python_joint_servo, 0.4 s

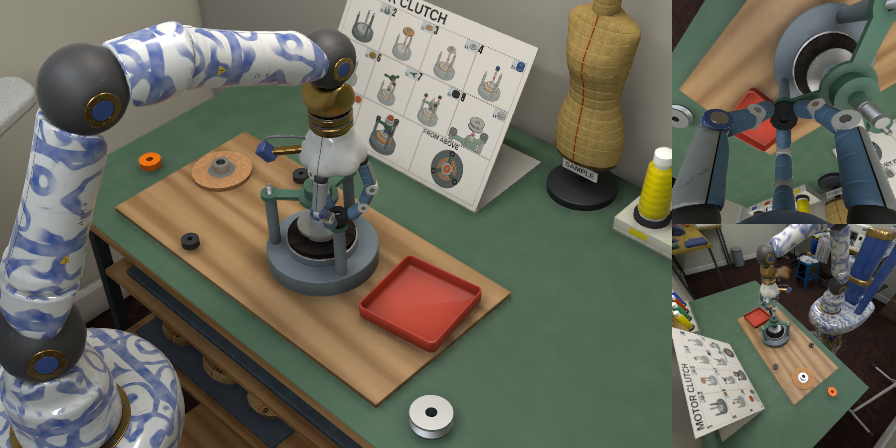R joints 22 16 14 97 -4 67 -27, 491 -79 958, 0 0 -100, 94 34 0, 24, tips 0 -20 146, 17 10 147, -18 10 146. Torso joints 427. Base. Camera -227 -881 1872, 50 56 -66, 71 -70 -5
arm.servo_j([0.379, 0.280, 0.239, 1.696, -0.071, 1.176, -0.464])
arm.gripper.move(0.024)
arm.move_thumb(0.000, -0.020, 0.146)
arm.move_index(0.017, 0.010, 0.147)
arm.move_middle(-0.018, 0.010, 0.146)
torso.move(0.427)
base.move(0.000, 0.000, 0.000)

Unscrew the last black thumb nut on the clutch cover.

arm.servo_j([0.497, 0.289, 0.381, 1.693, -0.110, 1.183, -1.316])
arm.gripper.move(0.009)
arm.move_thumb(0.000, -0.010, 0.142)
arm.move_index(0.004, 0.002, 0.141)
arm.move_middle(-0.006, 0.003, 0.140)
